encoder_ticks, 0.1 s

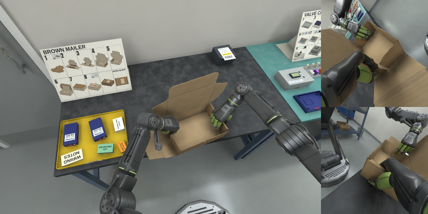R joints 62 11 -41 29 84 -101 -97, 527 -131 26, -20 9 -97, -32 93 15, 3, tips 20 38 125, 20 57 124, 8 55 122, -10 52 118, -23 51 105. L joints 53 33 -52 78 83 -69 -61, 547 133 55, 17 2 -99, -5 100 1, 0, tips 15 -38 124, 24 -50 124, 7 -50 126, -10 -43 56, -22 -42 51. Torso joints 463. Base. Camera 198 252 848, 53 -11 -84, -22 -97 -1
2753,2176,1582,2374,3007,903,945,3,20,38,125,20,57,124,8,55,122,-10,52,118,-23,51,105,2652,2424,1455,2937,2988,1263,1354,0,15,-38,124,24,-50,124,7,-50,126,-10,-43,56,-22,-42,51,463,0,0,2048

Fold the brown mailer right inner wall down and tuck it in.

2754,2166,1581,2340,3003,918,925,0,19,51,120,20,51,121,7,48,118,-10,47,115,-22,46,103,2654,2421,1454,2931,2989,1261,1352,0,20,-76,103,16,-27,110,4,-34,116,-10,-43,56,-21,-41,51,462,0,0,2048
